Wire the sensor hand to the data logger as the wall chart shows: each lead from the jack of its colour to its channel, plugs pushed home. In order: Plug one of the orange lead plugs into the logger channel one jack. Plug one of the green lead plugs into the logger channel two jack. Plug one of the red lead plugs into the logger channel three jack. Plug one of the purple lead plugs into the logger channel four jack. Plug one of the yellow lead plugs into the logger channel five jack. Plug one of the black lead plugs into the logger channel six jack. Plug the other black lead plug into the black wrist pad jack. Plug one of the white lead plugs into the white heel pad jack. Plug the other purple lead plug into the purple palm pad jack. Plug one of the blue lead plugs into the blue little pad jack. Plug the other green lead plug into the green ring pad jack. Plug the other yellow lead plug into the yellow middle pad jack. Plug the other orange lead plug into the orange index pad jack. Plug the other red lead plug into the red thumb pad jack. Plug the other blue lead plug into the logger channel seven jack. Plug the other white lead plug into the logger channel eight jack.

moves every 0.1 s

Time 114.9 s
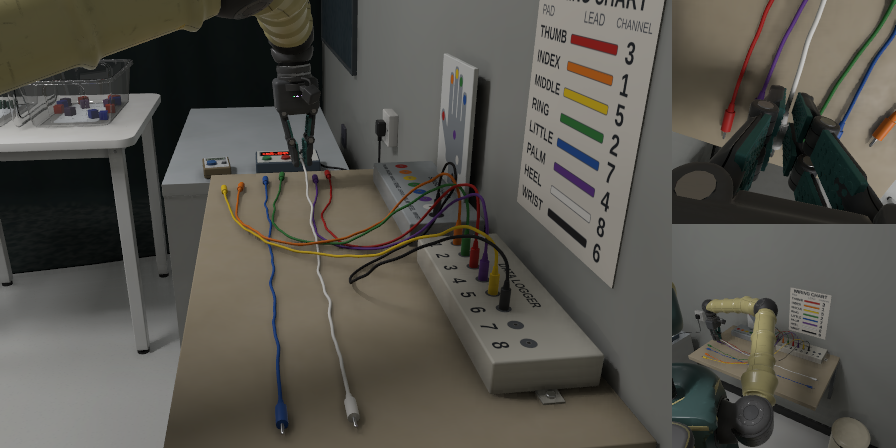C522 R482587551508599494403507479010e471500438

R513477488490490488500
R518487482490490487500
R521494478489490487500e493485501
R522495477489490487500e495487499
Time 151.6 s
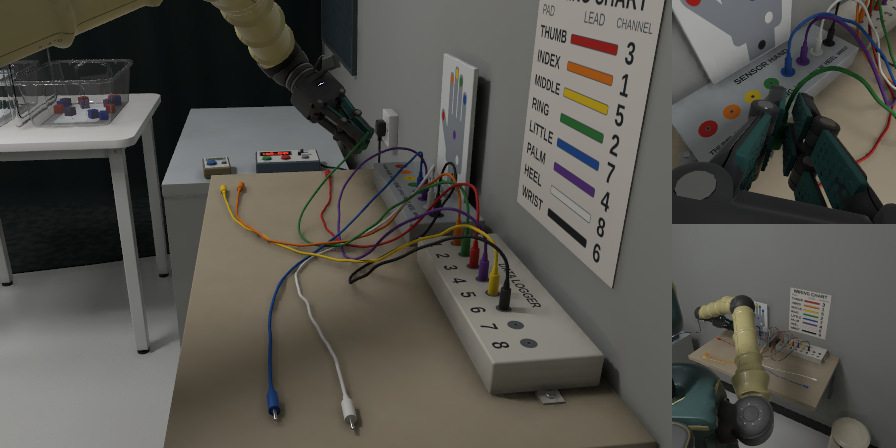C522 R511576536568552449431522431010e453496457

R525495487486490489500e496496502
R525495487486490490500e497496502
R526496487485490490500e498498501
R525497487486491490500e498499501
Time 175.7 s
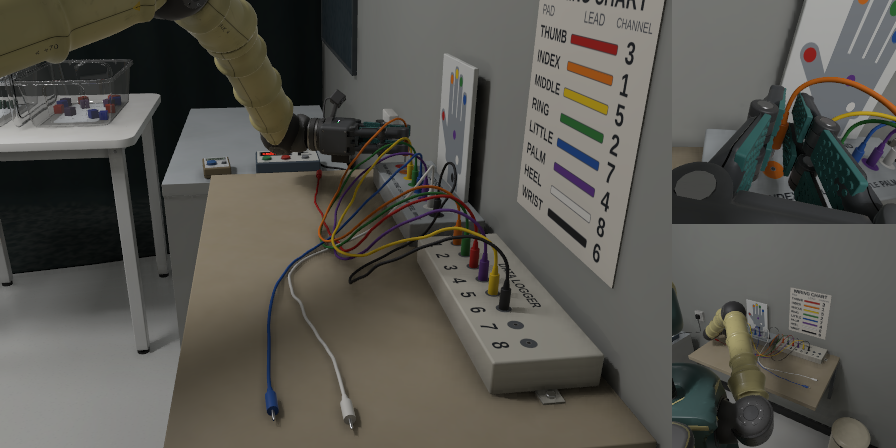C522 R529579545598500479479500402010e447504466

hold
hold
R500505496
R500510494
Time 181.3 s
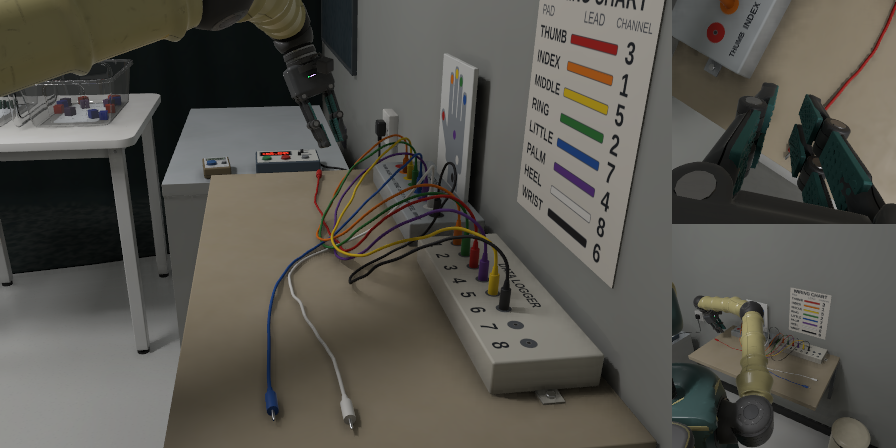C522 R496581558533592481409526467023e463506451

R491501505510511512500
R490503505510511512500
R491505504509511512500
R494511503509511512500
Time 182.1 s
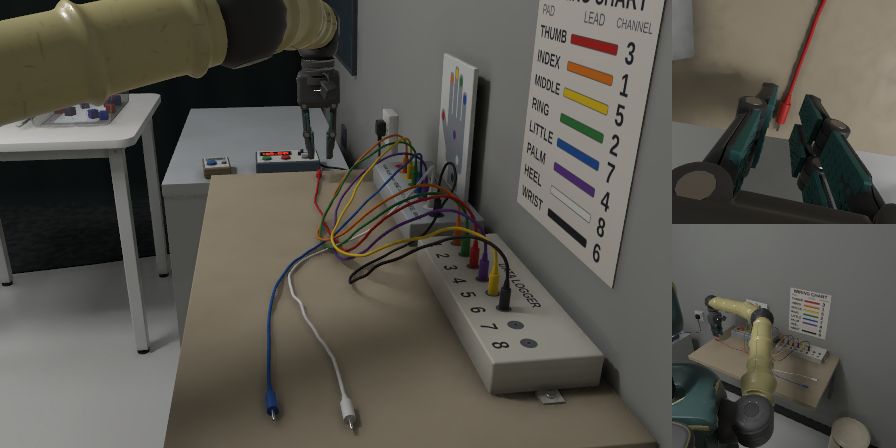C522 R491589561501600499400501499023e472516443

R499501500501501501500
hold
hold
R499510500
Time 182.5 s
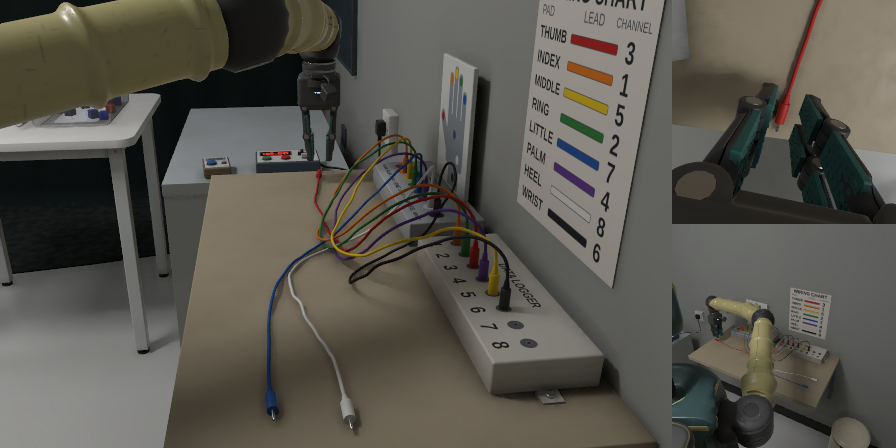C522 R491589561500600500400500500023e472516443

R498519499500499500500
R498523499
R500520499
R500515500e501510500
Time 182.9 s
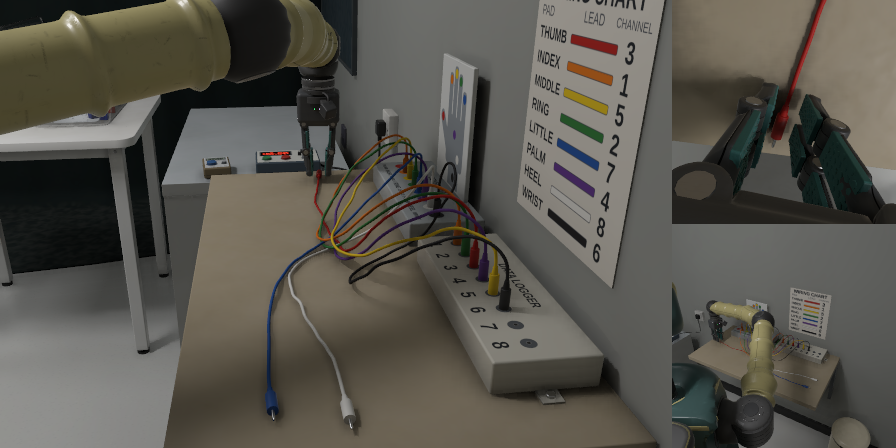C522 R491598560500600500400500499023e472520443

R500510500e501507501
R500505500e501505500
Re500501501
hold
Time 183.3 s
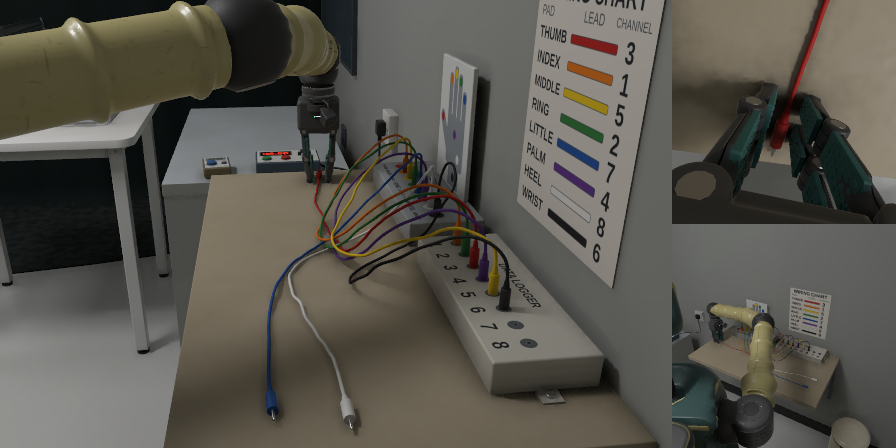C522 R491600560500600500400500499023e473522443

R499500500500500500477
hold
R500500500
hold
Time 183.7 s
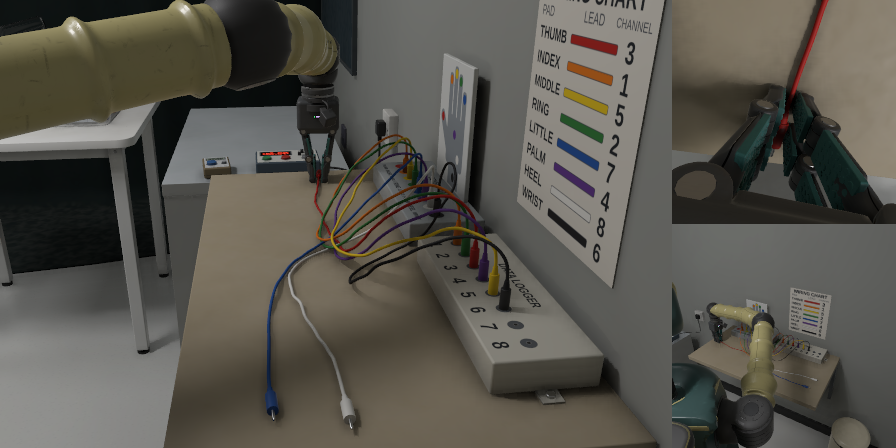C522 R490600560500600500400500499010e473522443

hold
hold
R500495500
R500489500500499499500
R500478500498497497500
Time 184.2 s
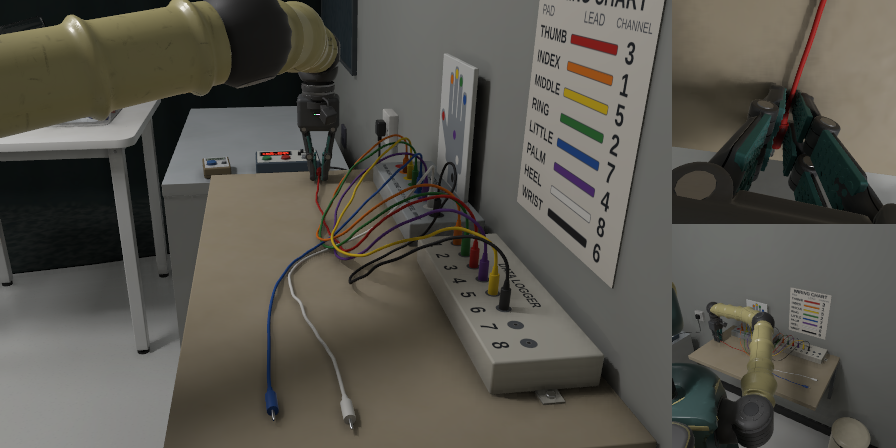C522 R491598561500600500400500499010e472520443

R500470500496495495500e493482504
R501466500494491492500e490479507
R502469499493489489500e488476509
R505476498492488488500e487478510
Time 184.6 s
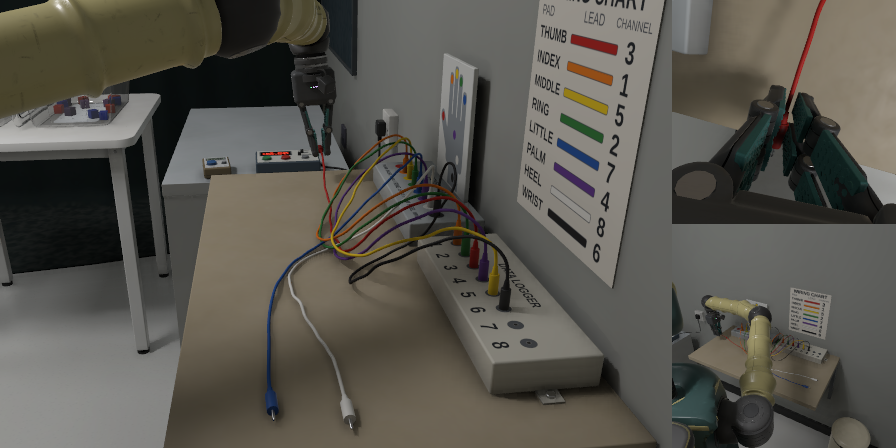C522 R491585560512599493402511486010e469511445

R508484498491488488500e487484509
R512492498492489488500e489489510
R514496497492489487500e490489509
R513497497491488487500e491492507
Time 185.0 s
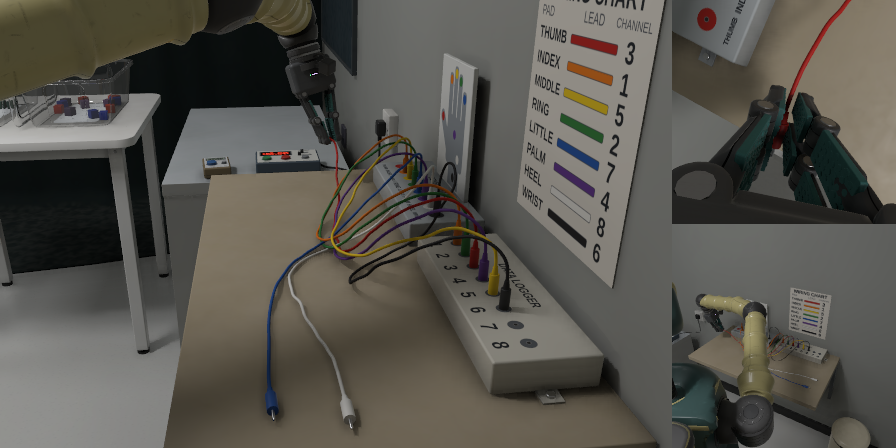C522 R495581559529595486408523470010e464506449

R513496497491488487500
R513497497491489487500
R514496497491489487500
R513497497491490487500
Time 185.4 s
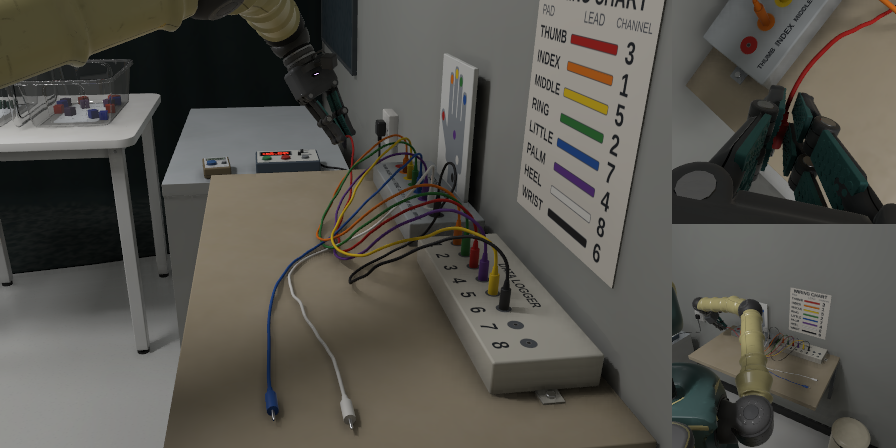C522 R502579558551584480422536449010e460502452

R513496497491490487500
R513496497491490487500e494495505
R513496497490490487500e494497505
R514497497490491487500
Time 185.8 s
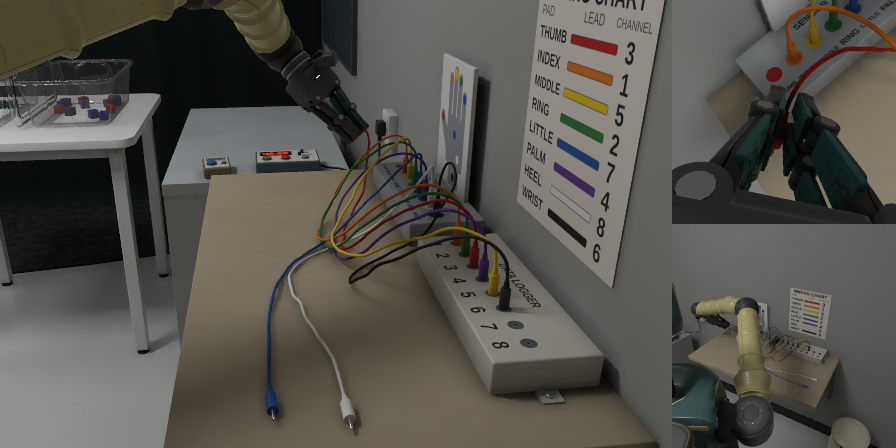C522 R508578556569569479439541433010e457500455

R513496497490491487500
R513496497489492487500
R514496497489492488500
R514497497488492488500e494500506
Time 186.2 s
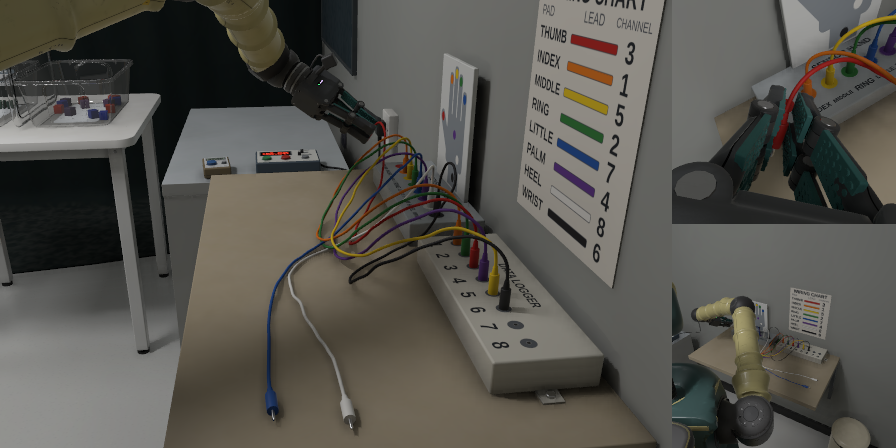C522 R514576555583551479456539419010e453498458

R514496497488492488500
R513496497488492488500
R513496497488492488500
R513496497487492488500e494500506
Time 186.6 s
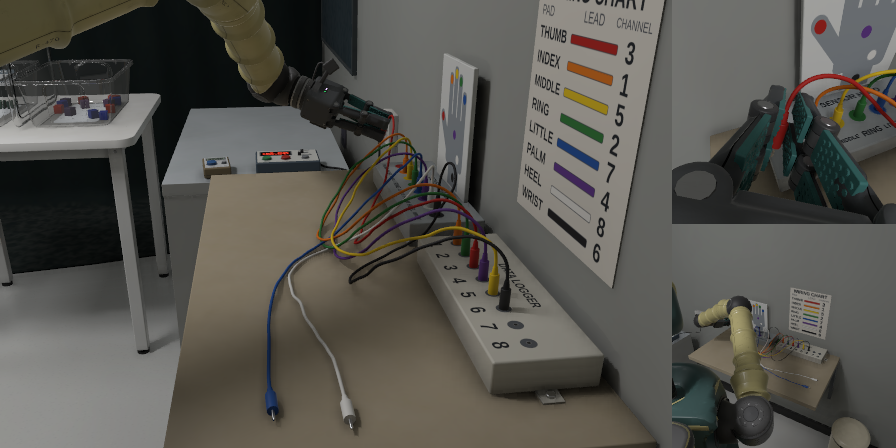C522 R520574554593531482473530409010e450497460

R514496497487493489500e496502505
R513498497487493489500e495502505
R511500498486493489500e494503506
R508507499487493490500e495507507
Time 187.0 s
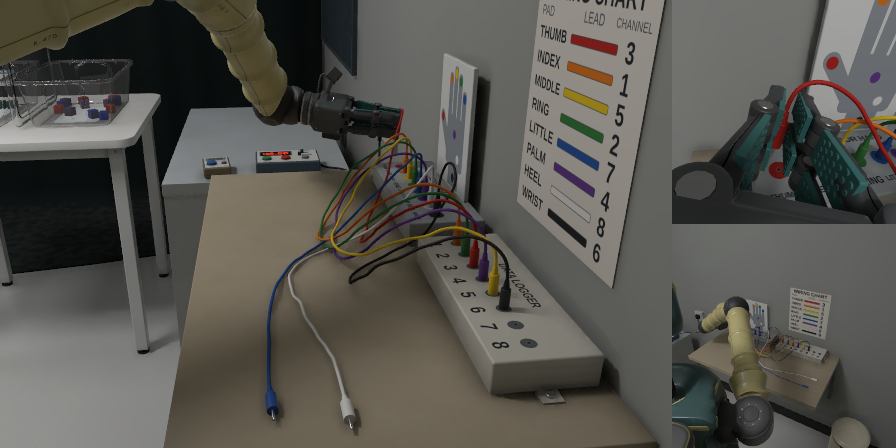C522 R526574553599512488487514402010e448498462

R505514499488493491500e495510509
R502516500490495493500e495510507
R500511501494497496500e498509505
R500505500497499498500
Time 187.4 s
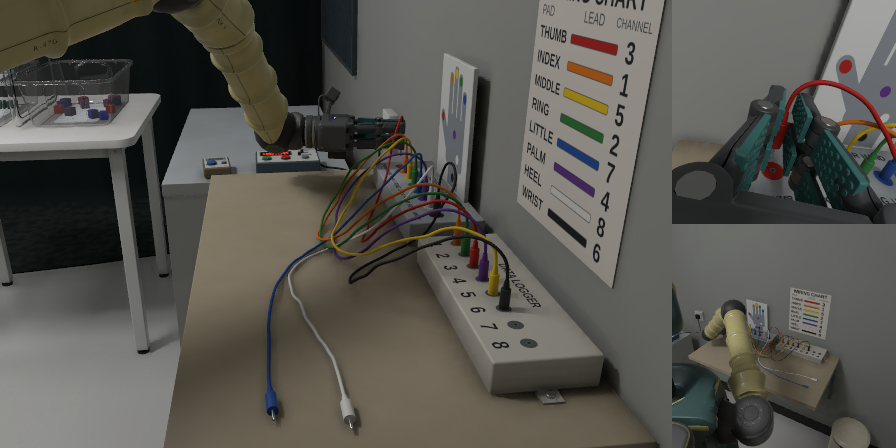C522 R527579553600501495495501400010e447502465

hold
hold
R499500500
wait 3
R500500499
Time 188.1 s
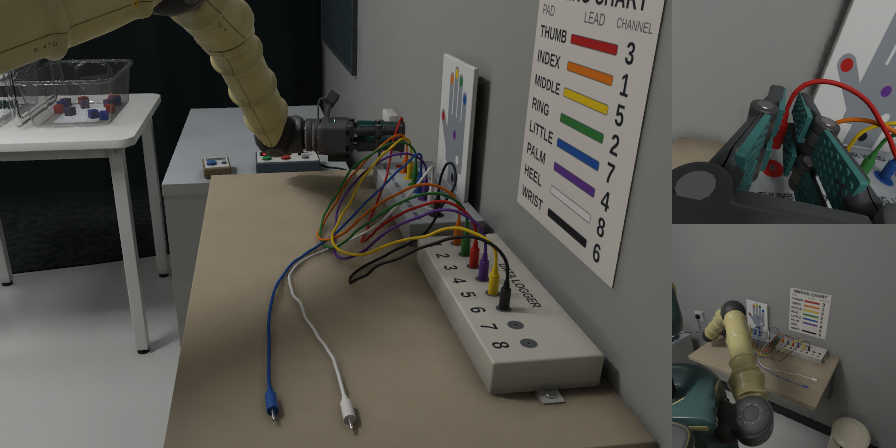C522 R527580553600500495495500400010e446503466

hold
R500500500
hold
hold
R501505497
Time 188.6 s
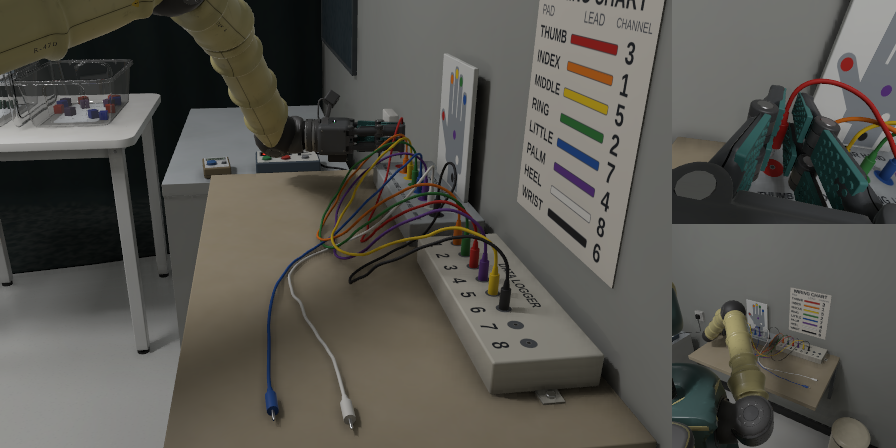C522 R527580553600500495495500400010e446503466

R502510495
R502510496
R501507499
R499506500
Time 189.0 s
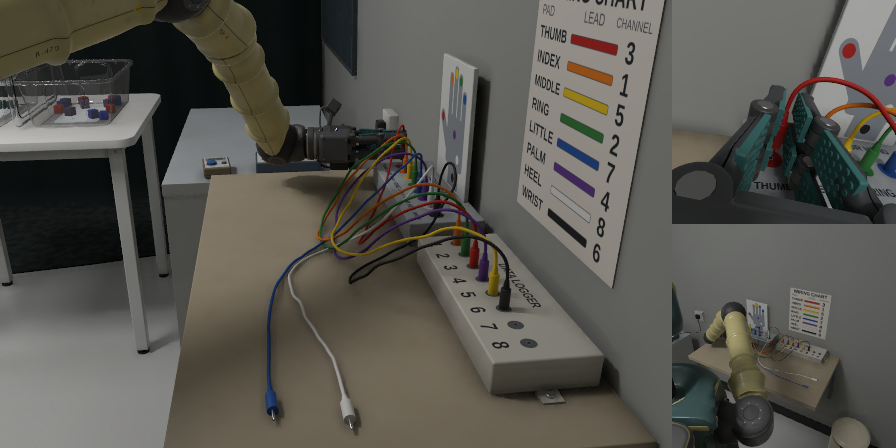C522 R528584552600500495495500400010e447505466

R499507500
R499508500
hold
hold
R500503501
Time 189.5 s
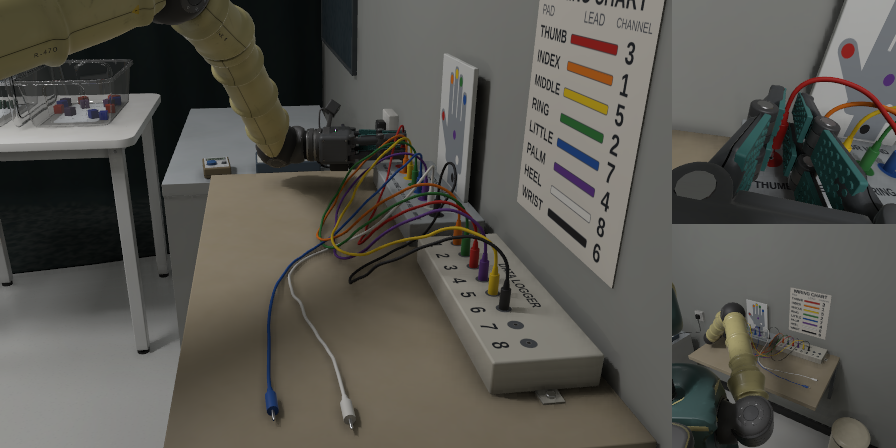C522 R528584551600498495495500400010e447506467

R500498501
R499492501e502492495
R499487501
R499489502
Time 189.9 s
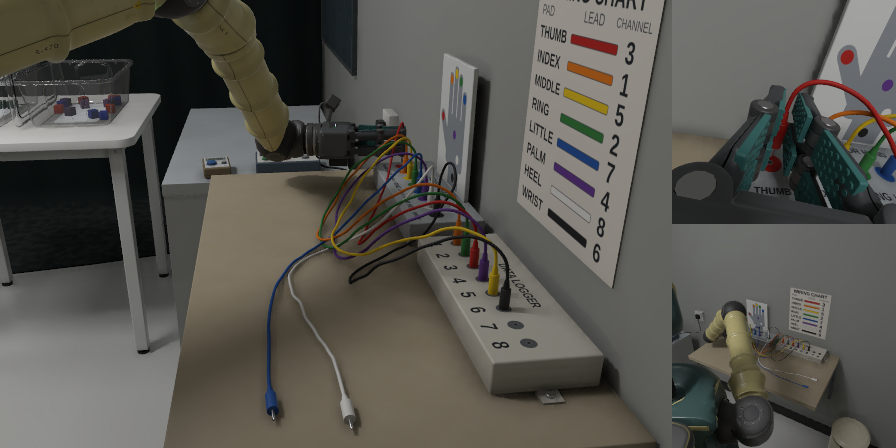C522 R528581552600500495495500400010e447503465

R498495504
hold
hold
hold
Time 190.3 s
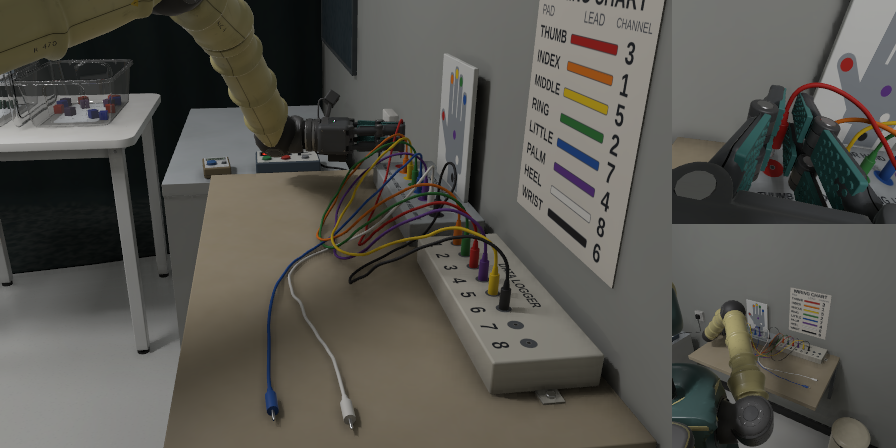C522 R527580553600500495495500400010e446503466

hold
R501505498
R502510495
R502510496
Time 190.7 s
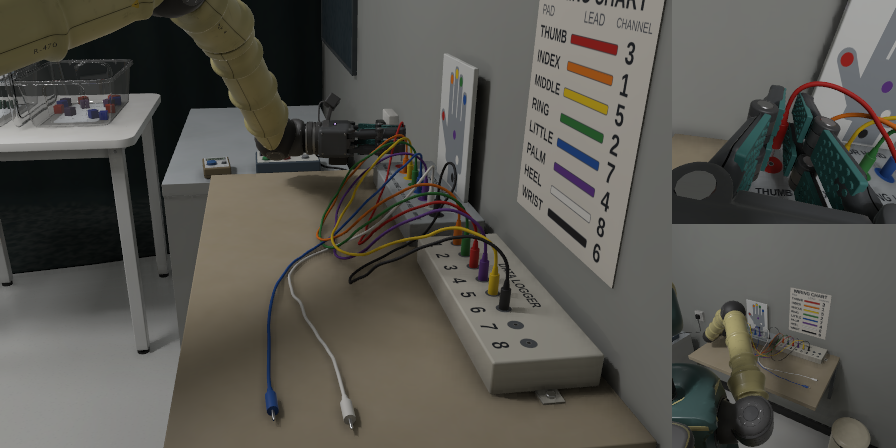C522 R528582552600500495495500400010e447504466

R500507499
R499507500
R499507500
R500507500
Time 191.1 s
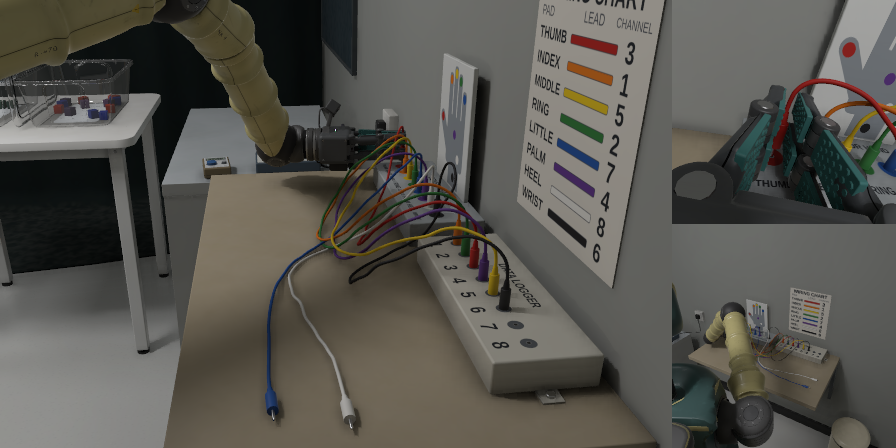C522 R528584552600499495495500400010e446505467

hold
hold
hold
R501504500e504504498
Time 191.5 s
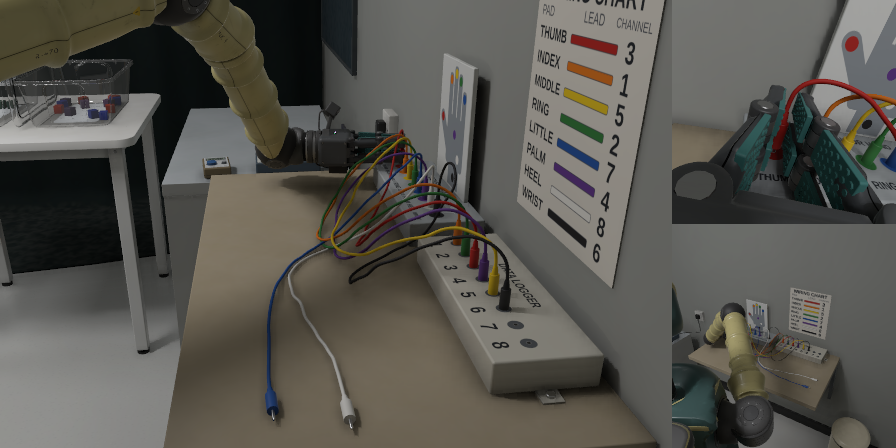C522 R528585552600500495495500400010e446506467

R501508500
R501512500
R501513500
R501510500
